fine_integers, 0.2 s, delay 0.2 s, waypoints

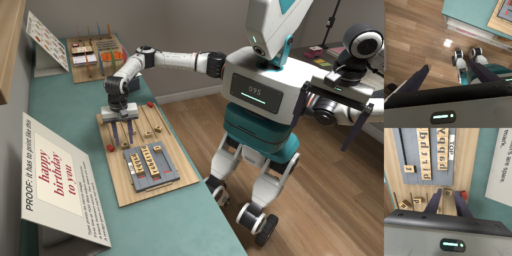R 483 -361 58, 0 0 -100, 84 -54 0, 42. L 280 265 335, 0 0 -100, 0 -100 0, 128. Base. Camera 928 330 779, -61 -48 -63, -64 76 5
48336,-36104,5777,-27530,-15063,-21,4176,28045,26483,33499,31403,0,33,12800,0,0,0

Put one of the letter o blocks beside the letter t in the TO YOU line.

48334,-36101,5377,-27473,-15275,-34,4176,28014,26455,33541,31406,0,29,12800,-63,8,-4
